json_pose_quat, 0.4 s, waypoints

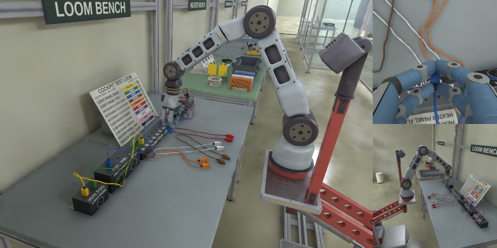R 813 28 155, 3 6 -100, 12 99 6, 0, tips 18 -4 146, 18 6 146, -18 9 147, -18 -8 146. Base. Camera 421 1015 679, 27 -86 -44, -94 -33 4
{"arm": {"position": [0.813, 0.028, 0.155], "rotation": [0.013, 0.062, 0.997, 0.031], "gripper": 0.000, "thumb": [0.018, -0.004, 0.146], "index": [0.018, 0.006, 0.146], "middle": [-0.018, 0.009, 0.147], "ring": [-0.018, -0.008, 0.146]}, "base": [0.000, 0.000, 0.000]}

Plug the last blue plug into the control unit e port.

{"arm": {"position": [0.933, -0.050, 0.131], "rotation": [0.159, 0.002, 0.987, 0.000], "thumb": [0.018, 0.007, 0.141], "index": [0.018, -0.011, 0.138], "middle": [-0.018, -0.009, 0.138], "ring": [-0.018, 0.009, 0.138]}}
